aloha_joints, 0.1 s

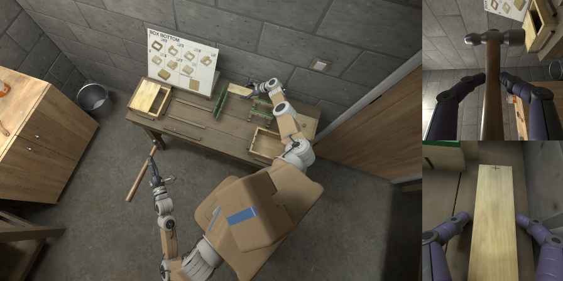R joints 45 33 79 13 -13 -62 1, 503 -562 15, 65 28 -71, 42 -91 2, 67, tips 0 -42 146, 0 41 146. L joints 7 29 -31 120 5 -24 26, 499 154 276, 90 -43 0, 0 0 -100, 15, tips 0 16 146, 0 -16 146. Torso joints 578. Base. Camera 93 139 1385, 23 -22 -95, -71 -70 -1
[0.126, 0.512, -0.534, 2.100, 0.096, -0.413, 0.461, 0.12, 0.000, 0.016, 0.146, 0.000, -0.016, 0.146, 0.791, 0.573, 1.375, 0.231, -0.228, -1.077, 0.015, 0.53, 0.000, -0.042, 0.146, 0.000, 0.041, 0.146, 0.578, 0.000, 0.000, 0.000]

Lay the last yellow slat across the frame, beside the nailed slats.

[0.127, 0.510, -0.534, 2.099, 0.097, -0.411, 0.462, 0.01, 0.000, -0.009, 0.133, 0.000, 0.024, 0.120, 0.800, 0.592, 1.378, 0.217, -0.216, -1.101, 0.007, 0.46, 0.000, -0.037, 0.146, 0.000, 0.037, 0.146, 0.577, 0.000, 0.000, 0.000]
